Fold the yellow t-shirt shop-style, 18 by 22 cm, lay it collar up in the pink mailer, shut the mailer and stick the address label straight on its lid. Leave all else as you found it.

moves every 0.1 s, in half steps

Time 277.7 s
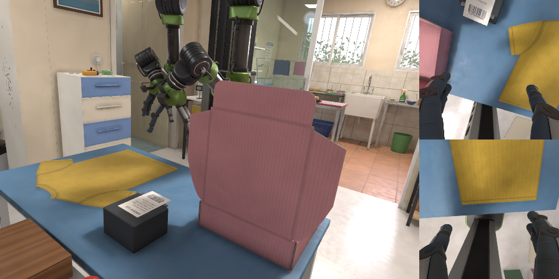C516 R449557524500600500417500556126t500425646i512574647m488574647e454526614 L473555453500600500407500536126t500575645i512426647m488426647e528529518

R501552502e500552500 L501552502e500552500
R501552502e500552500 L500552503e501552502
R501552502e500552500 L500552503e500552500
R501550502e500552500 L501548502e500552500
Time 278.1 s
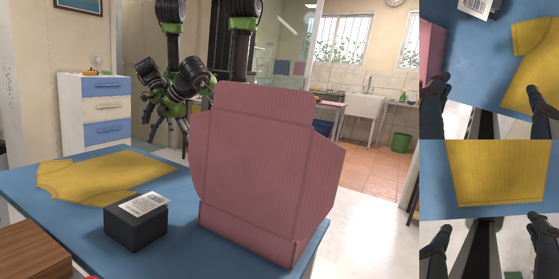C516 R449565524500600500417500556126t500425646i512574647m488574647e454535614 L473563453500600500407500536126t500575645i512426647m488426647e528538518

R501550502e500552500 L501550502e500552500
R501550502e500552500 L501548502e500552500
R501550502e500552500 L501550502e500552500
R501550502e500552500 L501550502e500552500
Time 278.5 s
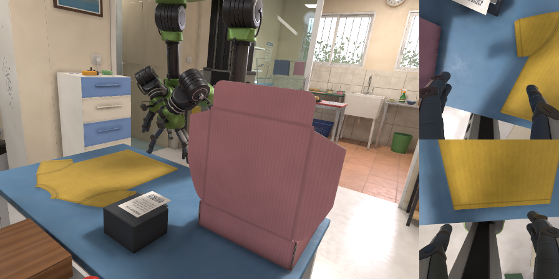C516 R449576524500600500417500556126t500425646i512574647m488574647e454544614 L473573453500600500407500536126t500575645i512426647m488426647e528547518

R501548502e500552500 L501548502e499552498
R501540502e499552496 L501540502e498552497
R501528502e499544496 L501528502e498542497
R501516502e499526496 L501516502e498526497
